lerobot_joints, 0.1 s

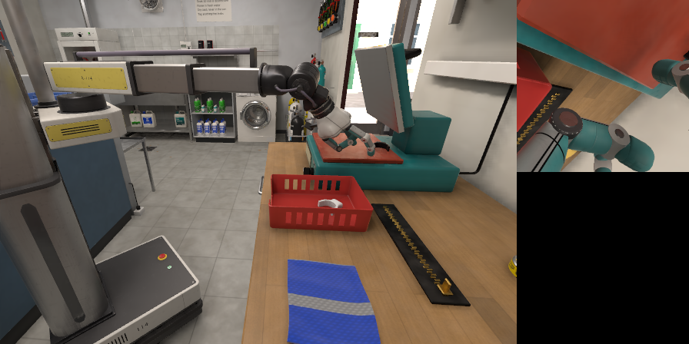R joints 60 171 171 19 -55 -34, 567 -767 1003, 52 -36 -78, 66 -41 63, 73, tips 0 29 102, 46 26 147, -45 26 147. Torso joints 715. Camera -57 -1094 1247, 58 69 -42, 76 -65 -1
{"j1.pos": 60.1, "j2.pos": 171.5, "j3.pos": 171.5, "j4.pos": 19.1, "j5.pos": -55.4, "j6.pos": -33.9, "grip.pos": 52, "thumb_x.pos": 0.0, "thumb_y.pos": 28.7, "thumb_z.pos": 102.2, "index_x.pos": 45.9, "index_y.pos": 26.1, "index_z.pos": 146.9, "middle_x.pos": -45.3, "middle_y.pos": 26.3, "middle_z.pos": 146.8, "t1.pos": 714.8}

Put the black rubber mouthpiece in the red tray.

{"j1.pos": 55.7, "j2.pos": 170.6, "j3.pos": 170.6, "j4.pos": 14.5, "j5.pos": -49.7, "j6.pos": -23.4, "grip.pos": 52, "thumb_x.pos": 0.0, "thumb_y.pos": 28.5, "thumb_z.pos": 101.5, "index_x.pos": 46.0, "index_y.pos": 25.8, "index_z.pos": 146.4, "middle_x.pos": -45.9, "middle_y.pos": 26.5, "middle_z.pos": 146.6, "t1.pos": 714.8}
